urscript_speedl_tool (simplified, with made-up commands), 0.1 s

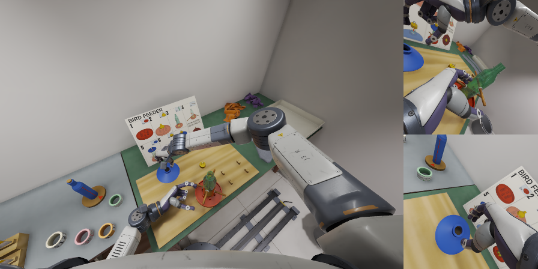R -187 619 373, -1 100 0, -90 -1 43, 52, tips 15 14 124, 24 80 125, 6 80 125, -10 40 66, -22 39 59. L -39 620 205, 99 10 -7, -7 -1 -100, 78, tips 16 0 125, 24 -93 125, 7 -93 125, -10 -40 66, -22 -39 59. Base. Head -1 47. Camera 733, 0 73 68, 100 0 0

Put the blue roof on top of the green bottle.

right: speedl(in_tool([0.008, 0.019, 0.030, 0.05, -0.02, 0.03]), a=5)
right: rq_move(118)
right: set_thumb([0.000, 0.000, 0.000])
right: set_index([0.000, 0.000, 0.000])
right: set_middle([0.000, 0.000, 0.000])
right: set_ring([0.000, 0.000, 0.000])
right: set_little([0.000, 0.000, 0.000])
left: speedl(in_tool([0.000, 0.000, 0.000, 0.00, 0.00, 0.00]), a=5)
left: rq_move(46)
left: set_thumb([0.000, 0.000, 0.000])
left: set_index([0.000, 0.000, 0.000])
left: set_middle([0.000, 0.000, 0.000])
left: set_ring([0.000, 0.000, 0.000])
left: set_little([0.000, 0.000, 0.000])
set_base([0.000, 0.000, 0.00])
set_head([0.00, 0.00])
